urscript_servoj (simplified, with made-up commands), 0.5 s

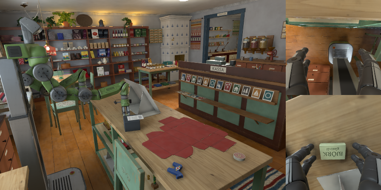R joints 0 22 43 34 42 -122 -32, 622 -196 18, 1 0 -100, 28 96 0, 100, tips 18 -58 146, 18 58 147, -18 58 147, -18 -58 147. L joints -11 -55 94 78 107 162 -152, 361 143 104, 0 0 -100, 0 -100 0, 126, tips 18 74 147, 18 -74 147, -18 -74 147, -18 74 147. Torso joints 704. Base. Camera 108 -1504 607, 44 85 -29, 88 -47 -5
right: servoj([-0.0031, 0.3902, 0.7485, 0.5919, 0.7364, -2.1341, -0.5514])
right: rq_move(53)
right: set_thumb([0.018, -0.058, 0.146])
right: set_index([0.018, 0.058, 0.147])
right: set_middle([-0.018, 0.058, 0.147])
right: set_ring([-0.018, -0.058, 0.147])
left: servoj([-0.1938, -0.9549, 1.6447, 1.3644, 1.8716, 2.8334, -2.6472])
left: rq_move(0)
left: set_thumb([0.018, 0.074, 0.147])
left: set_index([0.018, -0.074, 0.147])
left: set_middle([-0.018, -0.074, 0.147])
left: set_ring([-0.018, 0.074, 0.147])
set_torso([0.704])
set_base([0.000, 0.000, 0.0000])

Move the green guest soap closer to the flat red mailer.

right: servoj([-0.0036, 0.3964, 0.7340, 0.5902, 0.7272, -2.1187, -0.5597])
right: rq_move(52)
right: set_index([0.018, 0.058, 0.146])
right: set_middle([-0.018, 0.058, 0.146])
right: set_ring([-0.018, -0.058, 0.146])
left: servoj([-0.1936, -0.9536, 1.6449, 1.3626, 1.8716, 2.8334, -2.6473])
set_base([0.000, 0.000, -0.0001])
